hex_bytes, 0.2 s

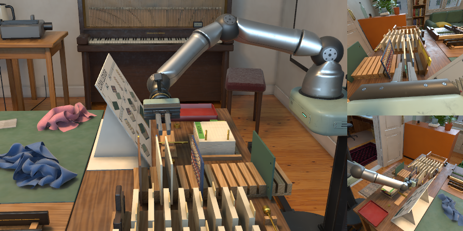R -24 449 1068, 11 34 -93, -99 1 -11, 12. Base. Camera 575, 0 35 94, 100 -1 0

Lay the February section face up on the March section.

7FD80480D800800800E34800800800
